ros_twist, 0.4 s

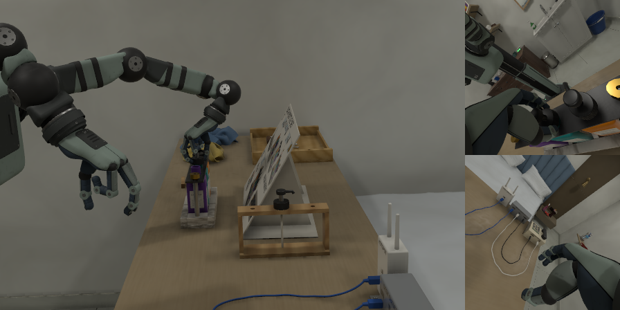R 472 -362 307, -1 0 -100, 98 -19 -1, 55, tips 12 6 104, 20 73 105, 5 73 106, -8 34 56. L 463 437 159, 0 -1 -100, 88 48 -1, 28, tips 13 -19 104, 21 -58 105, 5 -60 105, -8 -36 47. Base. Camera 760 -1199 603, -12 96 -26, 99 11 -5

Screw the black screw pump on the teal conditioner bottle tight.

right_twist: {linear: {x: 0.000, y: 0.000, z: 0.000}, angular: {x: 0.00, y: 0.00, z: 0.00}}
right_gripper: {position: 0.055}
right_thumb: {thumb_x: 0.000, thumb_y: 0.000, thumb_z: 0.000}
right_index: {index_x: 0.000, index_y: 0.000, index_z: 0.000}
right_middle: {middle_x: 0.000, middle_y: 0.000, middle_z: 0.000}
right_ring: {ring_x: 0.000, ring_y: 0.000, ring_z: 0.000}
left_twist: {linear: {x: 0.001, y: -0.001, z: 0.002}, angular: {x: -0.01, y: 0.00, z: -0.28}}
left_gripper: {position: 0.013}
left_thumb: {thumb_x: 0.000, thumb_y: 0.000, thumb_z: 0.000}
left_index: {index_x: 0.000, index_y: 0.000, index_z: 0.000}
left_middle: {middle_x: 0.000, middle_y: 0.000, middle_z: 0.000}
left_ring: {ring_x: 0.000, ring_y: 0.000, ring_z: 0.000}
cmd_vel: {linear: {x: 0.000, y: 0.000}, angular: {z: 0.000}}
